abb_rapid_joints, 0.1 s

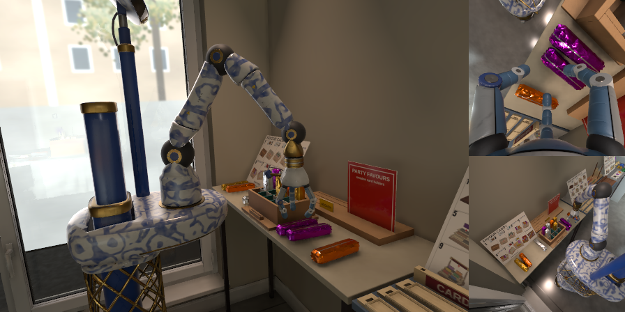R joints 23 23 -14 121 10 37 -49, 377 -221 107, 1 1 -100, 100 9 1, 62, tips 0 -39 147, 34 19 146, -34 20 147. Torso joints 540. Base. Camera -108 -944 449, 36 92 -18, 93 -38 -5
MoveAbsJ [23.2,23.2,-13.9,120.8,10.0,36.8,-49.1], vmax, fine, tool0;
g_MoveTo 62.2;
Set_thumb [0.0,-39.2,146.9];
Set_index [33.5,19.3,146.4];
Set_middle [-34.1,19.9,146.7];
Set_torso [539.5];
Set_base [0.0,0.0,0.0];

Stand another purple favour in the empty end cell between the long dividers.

MoveAbsJ [24.9,26.4,-12.3,124.2,11.9,30.2,-51.3], vmax, fine, tool0;
g_MoveTo 62.5;
Set_thumb [0.0,-39.0,146.8];
Set_index [33.6,19.4,146.4];
Set_middle [-34.6,19.9,147.3];
Set_base [0.1,0.2,0.0];
